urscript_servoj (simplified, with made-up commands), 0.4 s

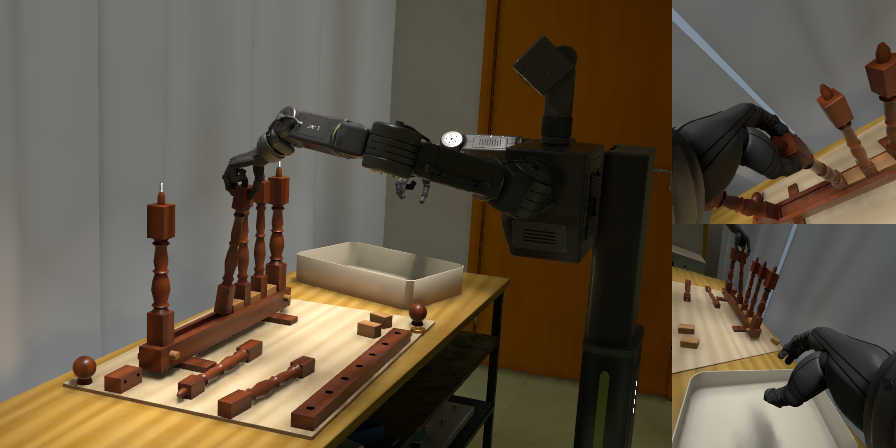R joints 105 83 -106 93 137 -55 -40, 494 -358 274, -1 40 -92, 77 59 25, 45, tips 13 11 105, 20 68 106, 5 68 106, -8 34 56, -18 33 50. L joints 115 52 -110 86 76 -51 49, 662 289 351, 20 -8 -98, -98 -9 -20, 26, tips 13 -18 105, 20 -56 106, 5 -57 105, -9 -36 47, -18 -35 42. Torso joints 746. Base. Camera -299 1967 658, 39 -90 -19, -91 -41 4
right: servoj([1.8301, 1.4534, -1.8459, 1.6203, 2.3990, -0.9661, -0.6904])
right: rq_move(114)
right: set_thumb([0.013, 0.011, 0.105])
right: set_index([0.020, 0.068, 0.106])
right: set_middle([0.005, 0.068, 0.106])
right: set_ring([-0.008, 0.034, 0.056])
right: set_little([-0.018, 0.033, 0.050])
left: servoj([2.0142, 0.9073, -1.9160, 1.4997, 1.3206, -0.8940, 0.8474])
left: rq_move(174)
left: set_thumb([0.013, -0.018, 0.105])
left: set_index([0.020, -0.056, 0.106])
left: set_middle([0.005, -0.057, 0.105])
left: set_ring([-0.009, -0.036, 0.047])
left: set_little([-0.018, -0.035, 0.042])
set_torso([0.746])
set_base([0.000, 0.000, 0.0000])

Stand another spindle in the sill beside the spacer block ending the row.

right: servoj([1.8288, 1.4510, -1.8464, 1.6166, 2.4008, -0.9665, -0.6920])
right: set_ring([-0.008, 0.034, 0.055])
left: servoj([1.9541, 0.7550, -1.8788, 1.2240, 1.4965, -0.9596, 0.6554])
left: rq_move(222)
left: set_thumb([0.015, -0.032, 0.102])
left: set_index([0.019, -0.047, 0.103])
left: set_middle([0.005, -0.051, 0.104])
left: set_ring([-0.009, -0.035, 0.047])
